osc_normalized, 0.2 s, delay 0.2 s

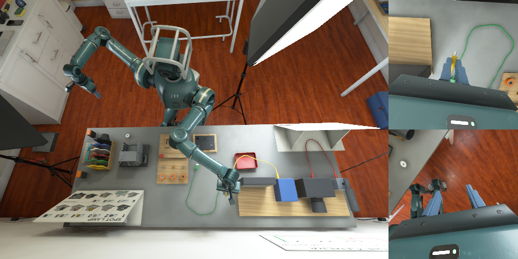R 340 -396 238, 0 0 -100, 0 -100 0, 60. L 410 571 117, 22 14 -97, 37 -93 -5, 11. Base. Camera 524 491 1143, -30 -24 -92, -53 85 -4

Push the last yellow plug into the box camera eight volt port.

[0.000, 0.000, 0.000, 0.000, 0.000, 0.000, -0.08, -0.247, -0.034, 0.121, 0.004, 0.005, 0.047, 1.00, 0.000, 0.000, 0.000]
